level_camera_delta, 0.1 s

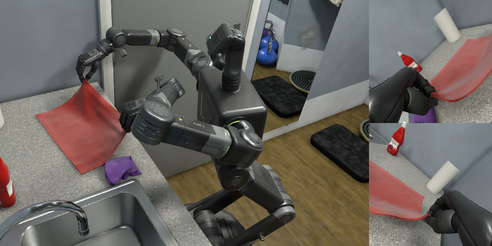R -335 891 1317, -24 95 -18, -76 -31 -57, 0, tips 16 47 123, 17 61 124, 4 47 125, -12 49 122, -27 51 109. L -130 891 1042, -29 95 -9, 91 30 27, 0, tips 15 -35 125, 22 -51 126, 4 -49 126, -13 -47 122, -28 -49 109. Base. Camera 1920, 6 64 77, 100 -9 0

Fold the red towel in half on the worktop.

R486497491503498496501t506537475i503478490m501488493r500500500l500501500 L489496489502491496500t507455473i495528485m501515491r500499500l500500500 B500500500
